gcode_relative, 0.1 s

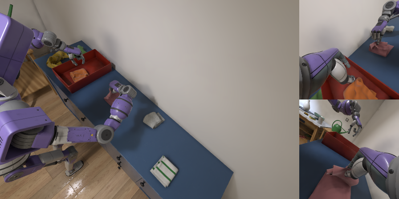R 558 -94 94, 1 34 -94, 4 94 34, 0, tips 15 36 125, 17 51 125, 7 45 63, -10 44 56. L 504 186 183, 1 -20 -98, -91 41 -9, 18, tips 15 -24 125, 15 -70 125, 7 -43 74, -10 -40 66. Base. Camera 180 -614 1000, 49 26 -83, 67 -73 16

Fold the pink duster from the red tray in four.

T1 G91 G1 X-0.1 Y7.2 Z0.1 A-1.4 B0.2 C0.0 S0.0
T2 G91 G1 X0.0 Y0.0 Z0.0 A0.0 B0.0 C0.0 S17.3
